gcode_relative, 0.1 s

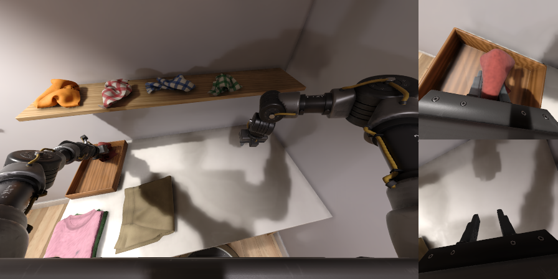R 584 -190 992, 35 1 -94, 2 -100 -1, 40. L 662 661 819, 57 21 -80, 36 -93 1, 22. Base. Head 0 48. Camera 129 0 1527, 67 0 -74, 0 -100 0

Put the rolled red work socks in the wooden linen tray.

T2 G91 G1 X-0.4 Y1.1 Z-0.8 A0.0 B0.0 C0.0 S21.2
